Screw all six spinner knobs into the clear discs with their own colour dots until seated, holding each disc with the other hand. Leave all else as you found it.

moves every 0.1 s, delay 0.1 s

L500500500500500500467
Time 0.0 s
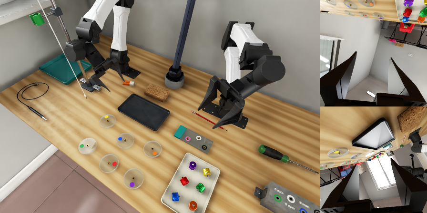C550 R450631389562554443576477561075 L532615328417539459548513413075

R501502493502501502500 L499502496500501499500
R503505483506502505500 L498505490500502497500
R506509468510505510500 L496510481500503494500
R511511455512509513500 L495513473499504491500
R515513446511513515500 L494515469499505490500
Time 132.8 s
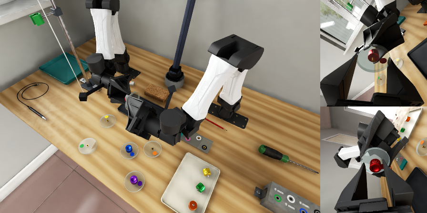C550 R472606351585498448479590462038 L468611346414504550527587540069

R498498496539499475500 L500490499459501526500
R498496497553499466500 L500490500444501536500
R498498499559498463500 L500492501438502540500
R501501500562498462495 L501498501437502539500
R501503501563498462500 L502500500438501539500
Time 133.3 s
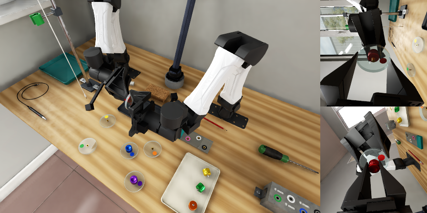C550 R472607350585498448523591534024 L469610346414501550483593468069

R501503502563498462500 L501500500438502539500
R502505503564498461500 L501500501438502539500
R502504503564498461500 L500501499437501539500
R502503503564498461500 L500501499437501539500
R501502503563498461500 L499501499437501539500
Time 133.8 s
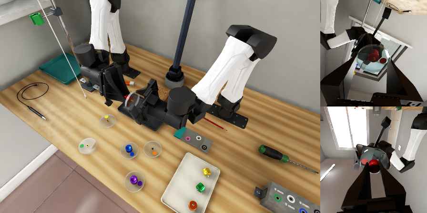C550 R472608350585498448553504585024 L469611346415499552448508415069

R501501504563498461500 L499500499438501539500
R500500504563498461500 L499501498437501539500
R500499503563498461500 L499500498437501539500
R500499503563498461500 L499500497437501539500
R501500504563498461500 L499501497438501539500
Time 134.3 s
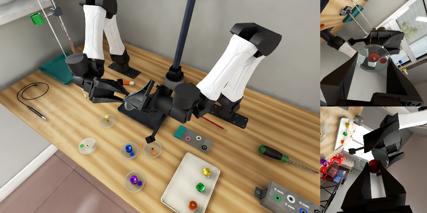C550 R472609352585498448524413542024 L468612346417501555470415457069

R500500502564499461500 L499500496438501540500
R500499501557499465516 L500499496445500536500
R498498500522500487500 L499495498478499514500
R497497498482500511500 L499492499517498490500
R499499498454501529500 L499493498545498473500
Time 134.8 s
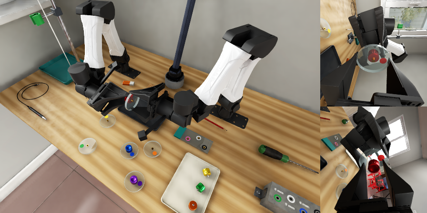C550 R472607352585498448493401492040 L468612345417503555500400506069

R500499497442501536500 L499493498556498466500
R500501499438502539500 L499495500560498464500
R499502499437502539500 L500496501561498463500
R500502499437501539500 L501496501561498462500
R500502498438501539500 L500495500561499462500
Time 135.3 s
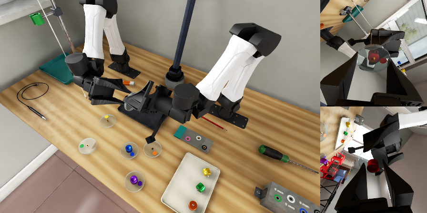C550 R472608352585498447538434564040 L468613345416500554458438434069

R500500498438501539500 L499495500562499463500
R500499497437501539500 L499496500562498462500
R500497498437501539500 L500495500561498462500
R499497498437502539500 L500493500561499463500
R499497499437502538500 L499492499560499464500
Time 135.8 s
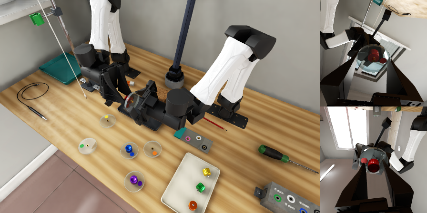C550 R472608351585498448549538579040 L468612346414500551454543423069

R499498499438501538500 L499494499560499464500
R500497501438501539500 L499497499560498463500
R500497501438501539500 L500499500561498462500
R501498502438501539500 L500498500562499462500
R501499503445501534480 L500497499555499466500
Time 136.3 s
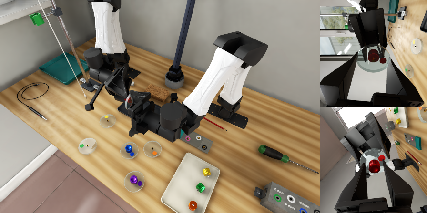C550 R472607350585498448500600497040 L468611346414503551506600506069

R501497502478500513500 L500495497521499488500
R502495500517499488500 L500492496480499514500
R501500498547499471500 L500495499452501531500
R499501498559499464500 L500495500440502539500
R500502499562498462495 L501497500437501540500
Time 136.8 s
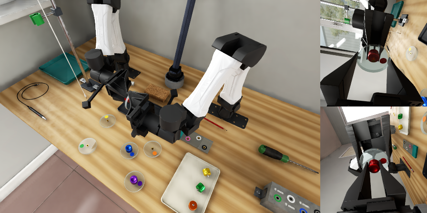C550 R471606350585498447512598515024 L468610346414502551493599486069

R502503500562498461500 L501501499437501540500
R501504501563498461500 L501502499437501539500
R501504502564498461500 L500502500437501539500
R502503503564497461500 L500502500438501539500
R502503503564498461500 L500502500438501539500
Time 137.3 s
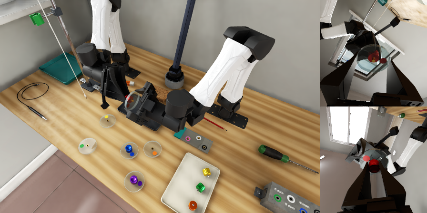C550 R472608350585498447551527582024 L469611346414499552450529418069

R502501504563498461500 L500501500437501539500
R502500504562498461500 L500499499437501539500
R501498503563498461500 L500498499437501539500
R501499503563498461500 L500499499438501539500
R500500503563499461500 L499500498437501539500
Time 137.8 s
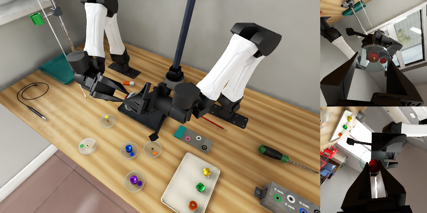C550 R473609352585498448533425557024 L469612346416500555462428442069

R500501503563499461500 L499500498438501539500
R500500501563499461500 L499499497438501540500
R500501500558499465516 L500499497444501536500
R499499499522500487500 L499495498478500515500
R497497498481501511500 L499491498517499491500
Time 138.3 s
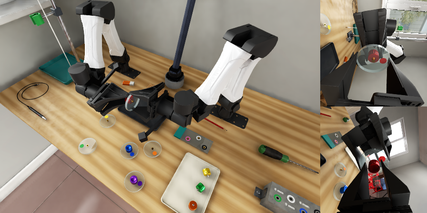C550 R473608352585498448488402483040 L468613345417503555506401514069

R499498498453501529500 L499491498544498473500
R499499498441502536500 L499491497556497466500
R499500498437502539500 L500493499560498464500
R498502498437502539500 L500496499561498463500
R499502498438502539500 L500497500561498462500
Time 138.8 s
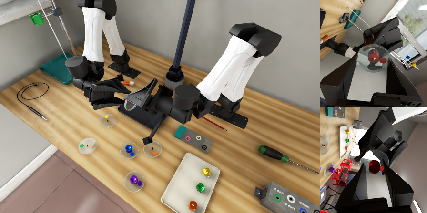C550 R473608352585498447534426558040 L468612345416500554461430440069

R499501498438501539500 L499496501561498462500
R499500498438501539500 L499496501562499462500
R499498498437501539500 L500495501562499462500
R499497498437501539500 L499495500562499462500
R499497498437502539500 L499494499561498463500
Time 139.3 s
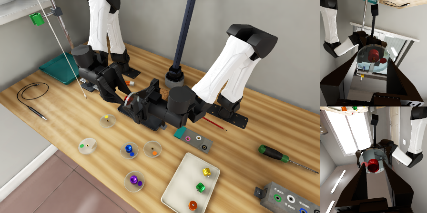C550 R472609351585498448551527582040 L469612345415500552451532419069

R499497498437502539500 L498494499561498463500
R500498499438501539500 L499494499561499463500
R500498500438501539500 L500496499561499463500
R501497501437501539500 L500498499561499462500
R501498502438501538500 L499498500561498462500
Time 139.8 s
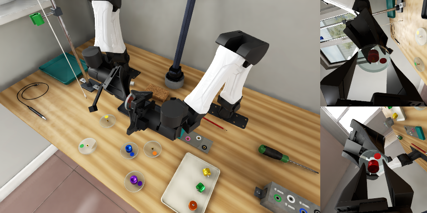C550 R472608350585498448517595524040 L468611346414502551489597478069

R501499504442501536500 L499498500558498464500
R501499504459500526500 L500499498541498475500
R502500503478500514500 L500499498522499487500
L500499499507500496500
hold
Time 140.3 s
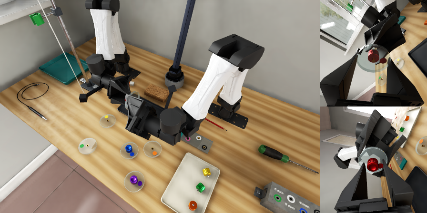C550 R472607351585498448478590461040 L468611345414504551528587541069

hold
R500497498520499487480 L500496500479500514500
R501494495540498474500 L500492499458501527500
R500493495555498465500 L500491500443502537500
R500496497560498462500 L500492502437503540500
